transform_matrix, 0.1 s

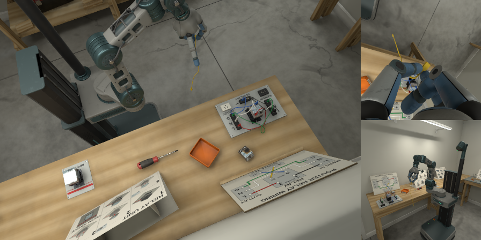R 496 -91 1194, 30 4 -95, 91 -32 27, 1, tips 0 -9 157, -24 0 99, 0 11 156, -127 0 135. Base. Camera 240 -737 1996, 8 38 -92, 93 -37 -7
matrix: 0.297 0.906 0.302 0.496 0.946 -0.323 0.038 -0.091 0.132 0.274 -0.953 1.194; gripper: 0.001; thumb: 0.000 -0.009 0.157; index: -0.024 0.000 0.099; middle: 0.000 0.011 0.156; ring: -0.127 0.000 0.135
base: 0.000 0.000 0.000

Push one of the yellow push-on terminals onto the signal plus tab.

matrix: 0.297 0.906 0.301 0.496 0.946 -0.323 0.038 -0.091 0.132 0.274 -0.953 1.193; gripper: 0.000; thumb: 0.000 0.001 0.152; middle: 0.000 -0.001 0.149
base: 0.004 0.000 0.000
